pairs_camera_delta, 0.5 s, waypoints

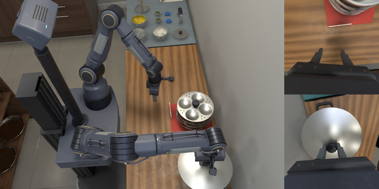R 268 286 1055, 7 58 81, -100 4 6, 33. L 76 3 1414, 7 58 81, -16 81 -57, 60. Base. Camera 1276, -7 -58 -81

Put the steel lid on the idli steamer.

R: position x=+13 y=+14 z=+17 rotation rx=+0.0 ry=+0.1 rz=+0.0 grip=-33 | L: position x=+0 y=+0 z=+0 | base forward=+0 left=+0 turn_left=+0.0
